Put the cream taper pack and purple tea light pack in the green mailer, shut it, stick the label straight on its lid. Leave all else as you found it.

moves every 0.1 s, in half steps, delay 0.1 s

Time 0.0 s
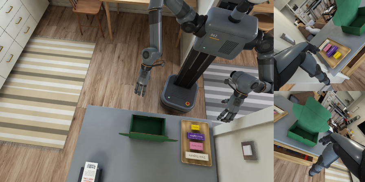C565 R515708356500600500463500407096t517487622i529606624m506607625r482607621e533615457 L634711316501600500536499593096t517513622i529394623m506393625r482393621e719709355

hold
B500500498
B500500491
B500500481
B500500471
R497500503 B500500463
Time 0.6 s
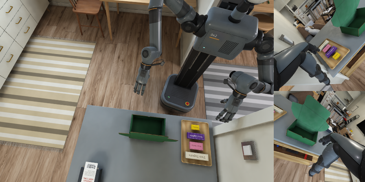C565 R512708360500600500460500409096t517487622i529606623m506607625r482607621e534615462 L630711316501600501540499592096t517513622i529394623m506393625r482393621e715709352

B500500456
R499500502 L498500501 B500500449
L498500501 B500500442
R501500502 B500500436
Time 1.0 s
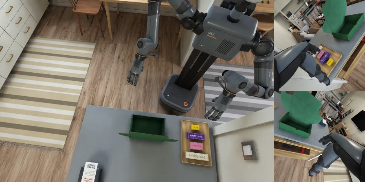C565 R502708380500600500447500415096t517487622i529606623m506607625r482607621e539615479 L612711320501600500552499585096t517513622i529394623m506393625r482393621e700709342

L499498502 B500500431
B500500427
B500500423
B500500420
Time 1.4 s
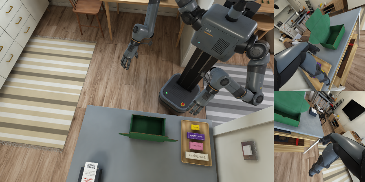C565 R492708413500600500430500428096t517487622i529606623m506607625r482607621e550615501 L587711330501600500569499572096t517513622i529394623m506393625r482393621e677709333

R501498502 B500500418
B500500418
B500500419
B500500420
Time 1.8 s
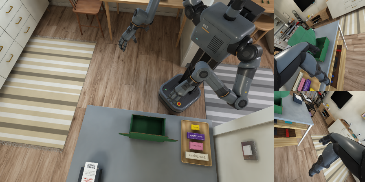C565 R490708452500600500415500448096t517487622i529606623m506607625r482607621e568615523 L562711348501600500585499553096t517513622i529394623m506393625r482393621e650709329

L500500500 B500500422
B500500426
B500500431
B500500436
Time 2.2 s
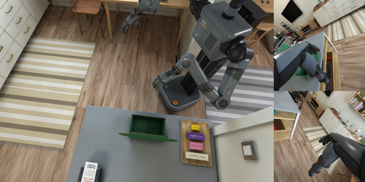C565 R497708488500600500405500469096t517487622i529606623m506607625r482607621e589615539 L542711370501600500595499532096t517513622i529394623m506393625r482393621e624709331

R501500498 B500500442
B500500449
R499500498 L501500498 B500500457
B500500464
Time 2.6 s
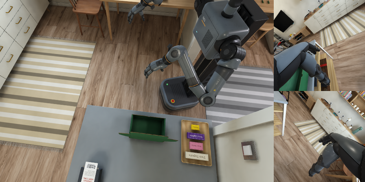C565 R507708512500600500401500485096t517487622i529606623m506607625r482607621e605615547 L532711389501600500599499516096t517513622i529394623m506393625r482393621e607709336

L501500498 B500500473
R499500498 B500500481
B500500491
R499500496 L501500498 B502500498
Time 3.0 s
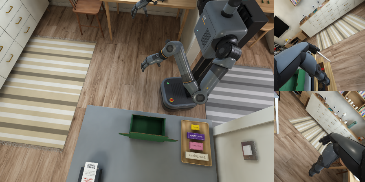C565 R512708523500600500400500493096t517487622i529606623m506607625r482607621e612615550 L529711398501600499600499508096t517513622i529394623m506393625r482393621e601709339

B508500501
B518500501
B528500500
B536500500
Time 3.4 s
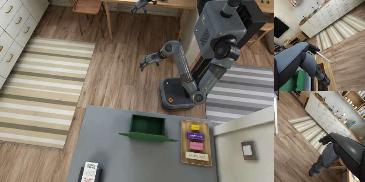C565 R508708522499600500400499493096t517487622i529606623m506607625r482607621e604616549 L525711397500600500600500508096t517513622i529394623m506393625r482393621e594709338

B544500500
L496502499 B551500500
B556500500
B561500500
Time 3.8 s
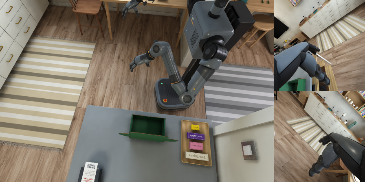C565 R487708520500600500400500493096t517487622i529606623m506607625r482607621e583616548 L503711396501600500600499508096t517513622i529394623m506393625r482393621e573709336

B565500500
B568500500
B569500500
B568500500
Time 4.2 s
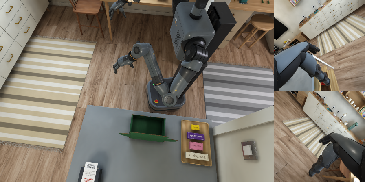C565 R458708518500600500400500493096t517487622i529606623m506607625r482607621e553616545 L474711393501600500600499508096t517513622i529394623m506393625r482393621e543709334

B566500500
B563500500
B559500500
B555500499
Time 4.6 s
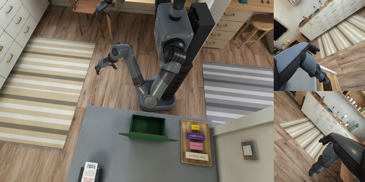C565 R429708516500600500400500493096t517487622i529606623m506607625r482607621e525616543 L445711391501600500600499508096t517513622i529394623m506393625r482393621e515709332

B548500499
B540500500
B532500500
B523500500
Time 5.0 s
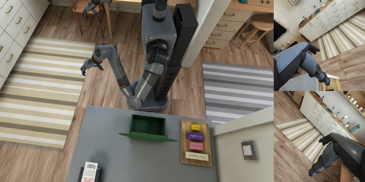C565 R409709514500600500400500493096t517487622i529606623m506607625r482607621e507616542 L425712389501600500600499508096t517513622i529394623m506393625r482393621e497709330

R506496500 B514500500
hold
B501500504
B500500511
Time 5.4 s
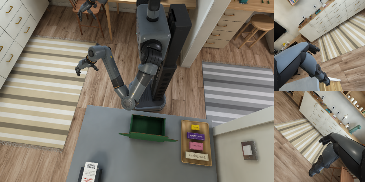C565 R404708514500600500400500493096t517487622i529606623m506607625r482607621e503615541 L420712389501600500600499508096t517513622i529394623m506393625r482393621e493709330

B500500520
B500500528
R497500497 L499502496 B500500535
B500500541
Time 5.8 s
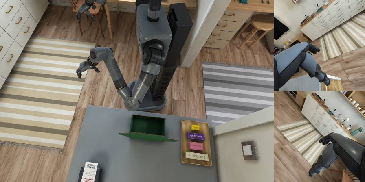C565 R399708505500600500401500487096t517487622i529606623m506607625r482607621e495616538 L423711382501600500599499514096t517513622i529394623m506393625r482393621e501709327

R501498498 B500500546
B500500552
B500500558
L499500498 B500500563
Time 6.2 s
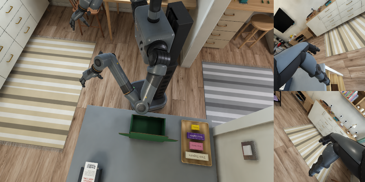C565 R390708484500600500404500472096t517487622i529606623m506607625r482607621e479616530 L433711365501600500596499529096t517513622i529394623m506393625r482393621e519709322

R499500498 B500500567
B500500572
B500500576
L502500499 B500500579
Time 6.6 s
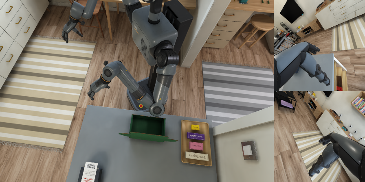C565 R383708451500600500412500453096t517487622i529606623m506607625r482607621e459616515 L449711344501600500588499548096t517513622i529394623m506393625r482393621e543709320

R499500498 B500500581
B500500583
B500500584
B500500584
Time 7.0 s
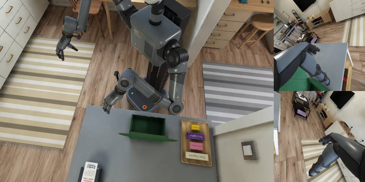C565 R383708412500600500426500433096t517487622i529606623m506607625r482607621e441616492 L473711325501600500573499568096t517513622i529394623m506393625r482393621e570709325

L502498499 B500500583
B500500583
B500500581
B500500579
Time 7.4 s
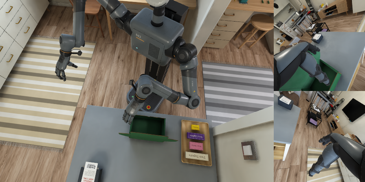C565 R393708374500600500445500416096t517487622i529606623m506607625r482607621e429616466 L502711312501600500554499584096t517513622i529394623m506393625r482393621e596709336

B500500575
B500500571
B500500567
R501500502 B500500563
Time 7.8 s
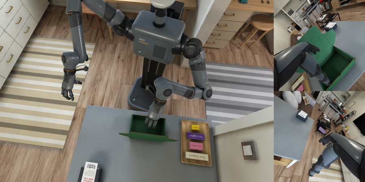C565 R410708342500600500466500406096t517487622i529606623m506607625r482607621e424616441 L530711307501600501533499594096t517513622i529394623m506393625r482393621e616709351

L498500501 B500500557
B500500551
R499500502 B500500545
B500500539
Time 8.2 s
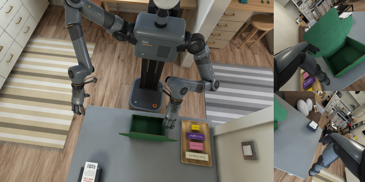C565 R427708322500600500482500402096t517487622i529606623m506607625r482607621e424616423 L552711307501600501517499599096t517513622i529394623m506393625r482393621e628709364

B500500532
L498500501 B500500524
R498498501 B500500517
R496500501 L496500501 B500500510
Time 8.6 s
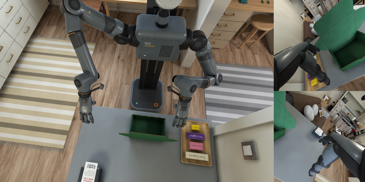C565 R437708312500600500491500400096t517487622i529606623m506607625r482607621e426616414 L563711309500600501508499600096t517513622i529394623m506393625r482393621e633709371

hold
R499500502
hold
hold
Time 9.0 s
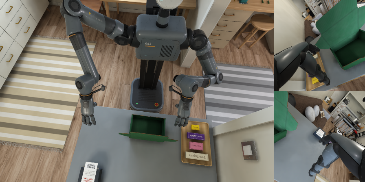C565 R438708311500600500492500400096t517487622i529606623m506607625r482607621e426615413 L564711309501600501507499600096t517513622i529394623m506393625r482393621e633709372

hold
R507496496492500502500t500503501i500497501m500496500r500496500 L522514496t500497501i500503501m500504500r500504500
R514492492482498503500t500509502i499491501m500491500r501491500 L545530492499502502500t500491502i499509501m500509500r501510500
R526486489474496505500t500511501i499489501m500488500r501488500 L568544484t500489501i499511501m500512500r501512500
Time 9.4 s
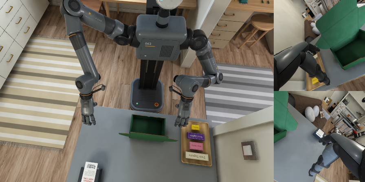C565 R439708311499600496492496400096t517489622i529604624m506605625r482604621e423619416 L567714308500600501507499600096t517511622i529396624m506395625r482396621e637709377

R534482487467496507500t500511501i499488500m500488500r501489500 L579554472497502505500t500489501i499512500m500512500r501512500
R538482481462494506500t500511500i499490500m500489500r501490500 L580560451497504505500t500489500i499511500m500512500r501512500
R540486481462494506500t500507501i500496500m500498500r501494500 L571562433497504505500t500489500i499512500m500512500r501512500
R538488479464494506500t500501500i500499500m500499500r500499500 L556558416497502505500t500489500i499511500m500512500r501511500
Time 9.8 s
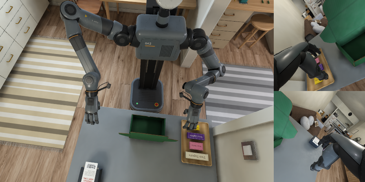C565 R446704306495595471497470405069t517503624i527589625m506590625r484590621e416629420 L583725300497600499510501600068t517496624i527412625m506411625r484412621e643709388

R532488481466494505500t500500499i500499500m500499500r500499500 L545554407497502503500t500491500i500504500m500505500r500505500
R523490485472496505500t500512500i499492500m500495500r500499500 L535550401497502503500t500497500i500503500m500504500r500503500
R516492491482496503500t500499500i500499500m500498500 L533550402497502503500t500498500
R509496495492498500500t500504500i500498500m500498500r500499500 L533550400497502505500i500503500
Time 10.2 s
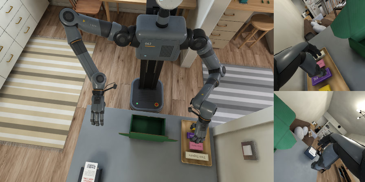C565 R453701302492586450501449414060t517510624i527585625m506588625r484588621e414636418 L593738280494600499512502599051t517487624i527420625m506420625r484420621e640709381

Rt500496500i500503500m500501500 L531548400497502505500t500490499i499507499m500504499r500501500
R500500500m500501500 L529546403497502503500t500499500i500501500m500501500
Rm500501500 L528544412497502503500i500498500m500499500
Rm500499500 L520534430497502503500
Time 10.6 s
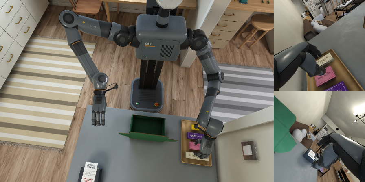C565 R453701302493585448502448415064t517507624i527587625m506588625r484588621e414636418 L600749258491600498513503599044t517483624i526423625m506422624r484420621e632706368

Rm500499500 L512520453496502501500m500499500
L504510476
hold
hold
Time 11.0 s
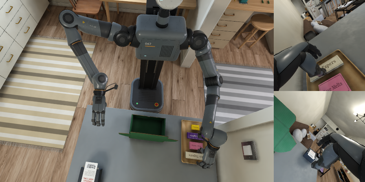C565 R453701302493585448502448415064t517506624i527587625m506587625r484588621e414636418 L603753250490599497514505599048t517486624i526421625m506421624r485421621e628705363

hold
L501516504
L500532506
L500536506
